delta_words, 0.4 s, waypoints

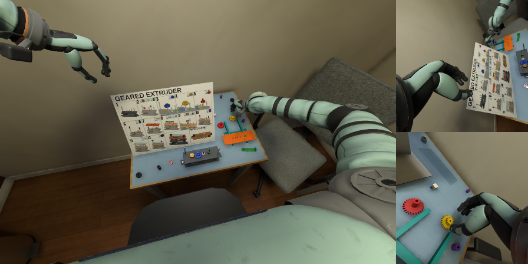R 214 623 511, -1 100 0, -32 0 95, 34, tips 13 16 104, 20 63 106, 6 63 106. L -251 242 320, 0 100 1, -59 1 -81, 20, tips 13 -23 105, 20 -56 105, 5 -56 105. Base. Head -13 54. Camera 679, 1 85 53, 100 -1 0

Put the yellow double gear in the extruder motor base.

R down 17 away 1 tipaway 0t500500500i500500500m500500500 L right 0 tipaway 0 open 1t500500500i500500500m500500500 B500500500 E500499
